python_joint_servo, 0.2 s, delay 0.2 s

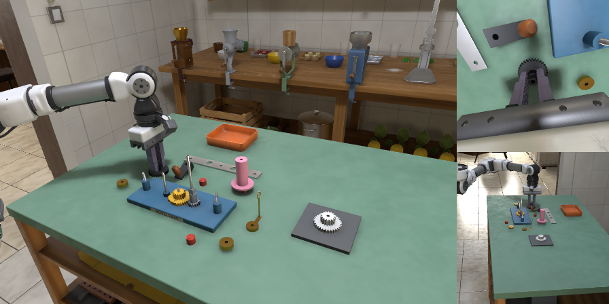R joints -52 97 82 113 81 95 38, 690 -37 24, 0 1 -100, -99 17 0, 16. Torso joints 567. Base. Camera 51 -495 458, 82 33 -47, 34 -94 -6
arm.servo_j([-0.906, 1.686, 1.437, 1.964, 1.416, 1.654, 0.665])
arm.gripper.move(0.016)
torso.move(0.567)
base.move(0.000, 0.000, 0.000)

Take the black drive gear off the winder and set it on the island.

arm.servo_j([-0.907, 1.684, 1.439, 1.965, 1.418, 1.652, 0.664])
arm.gripper.move(0.039)
